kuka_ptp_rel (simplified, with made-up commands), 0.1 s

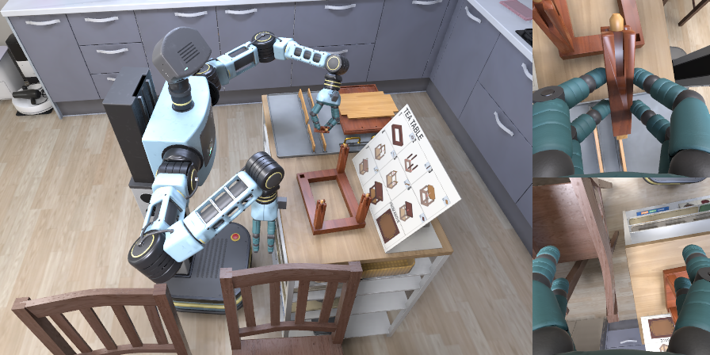R joints 1 98 31 123 -65 111 130, 326 -346 237, 0 0 -100, 0 100 0, 112, tips 19 -66 131, 19 66 131, -19 66 131, -19 -66 131. L joints 100 48 -94 83 129 -84 38, 501 152 165, -17 -54 -82, -98 0 21, 18, tips 19 15 130, 19 -19 131, -19 -17 131, -19 17 131. Torso joints 618. Base. Camera 369 -906 1076, -5 66 -75, 100 7 0

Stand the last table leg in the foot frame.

R: PTP_REL {A1 -0.03, A2 0.15, A3 0.03, A4 -0.09, A5 0.09, A6 -0.05, A7 -0.04}
L: PTP_REL {A1 -4.31, A2 2.68, A3 0.81, A4 5.03, A5 4.98, A6 8.17, A7 -5.54}
L: GRIP(2.8)
